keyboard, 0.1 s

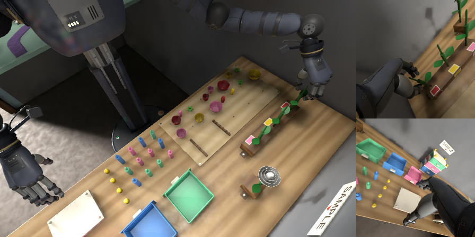R -418 528 138, 0 100 0, 54 0 -84, 96, tips 15 -12 123, 21 106 124, 4 106 125, -13 107 122, -28 104 102. L 403 591 444, 2 100 -1, -39 2 92, 31, tips 14 -24 124, 23 -70 125, 6 -70 126, -10 -40 65, -21 -38 58. Base. Camera 742, -8 85 52, 100 10 0

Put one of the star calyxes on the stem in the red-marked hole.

L> a2 r18 w2 x1 little 0 -1 1
